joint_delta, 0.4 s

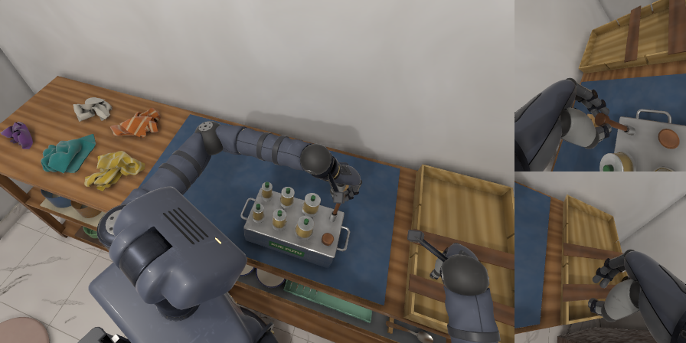R joints 62 73 -42 116 64 -87 45, 511 -370 269, 0 0 -100, 99 -17 0, 25, tips 14 27 124, 24 67 125, 7 66 125, -10 41 66, -22 39 59. L joints 89 14 -76 95 63 -77 47, 546 -77 259, 0 0 -100, -84 55 -1, 14, tips 15 -32 124, 24 -59 125, 6 -62 125, -10 -43 56, -22 -42 51. Torso joints 702. Base. Camera 32 -200 1029, 45 39 -81, 65 -76 -1

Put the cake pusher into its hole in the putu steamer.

R500500500500500500500501t500500500i500500500r500500500l500500499 L489503494504490507503486t502487496i498508497m500507497r500500500l500500500 B500500500
